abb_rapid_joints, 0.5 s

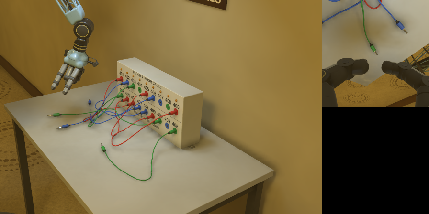R joints -35 35 -31 125 -142 -45 -74, 513 113 188, -23 12 -97, -66 -75 7, 20, tips 0 -23 158, 30 125 157, 0 21 160, -30 122 160. Torso joints 663. Base. Camera 137 -1589 888, 40 81 -43, 90 -43 3
MoveAbsJ [-34.9,35.4,-31.2,124.6,-141.5,-44.6,-73.7], vmax, fine, tool0;
g_MoveTo 20.5;
Set_thumb [0.0,-23.2,158.0];
Set_index [30.3,124.6,156.9];
Set_middle [0.0,20.6,159.7];
Set_ring [-30.3,121.8,159.6];
Set_torso [663.5];
Set_base [0.0,0.0,0.0];

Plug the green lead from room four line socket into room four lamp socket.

MoveAbsJ [-36.8,41.6,-22.2,125.2,-145.5,-36.7,-89.5], vmax, fine, tool0;
g_MoveTo 20.3;
Set_thumb [0.0,-23.0,158.1];
Set_index [30.3,124.7,157.2];
Set_middle [0.0,20.8,159.8];
Set_ring [-30.3,125.3,156.1];
